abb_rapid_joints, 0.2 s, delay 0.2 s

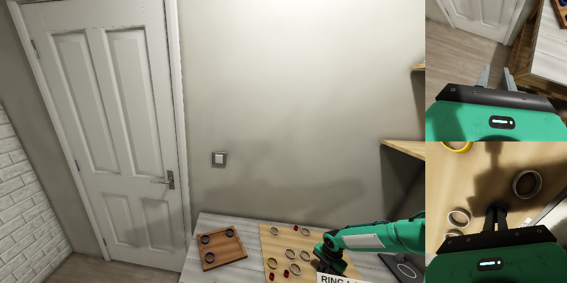R joints 58 84 -113 80 99 -36 77, 331 -697 784, -1 0 -100, -100 -10 1, 7. L joints 38 58 -92 125 -6 -52 76, 435 188 863, 63 -27 -73, -40 -91 -1, 30. Torso joints 774. Base. Camera 139 -40 1605, 85 -38 -35, -41 -91 0
T_ROB_R: MoveAbsJ [58.0,83.7,-113.3,79.6,98.7,-35.6,76.7], vmax, fine, tool0;
T_ROB_R: g_MoveTo 7.2;
T_ROB_L: MoveAbsJ [38.0,57.8,-92.3,124.7,-6.4,-51.6,75.5], vmax, fine, tool0;
T_ROB_L: g_MoveTo 29.9;
Set_torso [774.1];
Set_base [0.0,0.0,0.0];

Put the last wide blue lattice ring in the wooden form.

T_ROB_R: MoveAbsJ [57.8,83.5,-113.3,79.2,99.2,-35.6,76.4], vmax, fine, tool0;
T_ROB_R: g_MoveTo 24.2;
Set_base [0.0,0.1,0.0];
